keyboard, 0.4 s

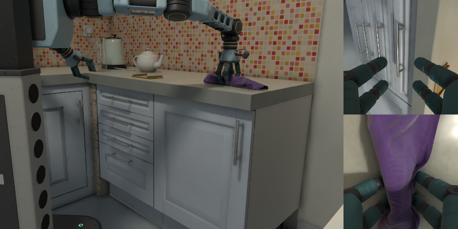R 240 134 1224, 0 100 0, -74 0 -67, 27, tips 19 -18 131, 19 25 131, -19 22 131, -19 -18 132. L -417 125 1463, 51 70 50, 50 -72 48, 35, tips 19 25 131, 19 -26 131, -19 -26 131, -19 25 131. Base. Camera 784, 0 22 98, 100 -1 0

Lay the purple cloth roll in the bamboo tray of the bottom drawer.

R> x21 thumb 0 3 -1 index 0 -4 -1 middle 0 -4 -1 ring 0 5 -2 L> x1
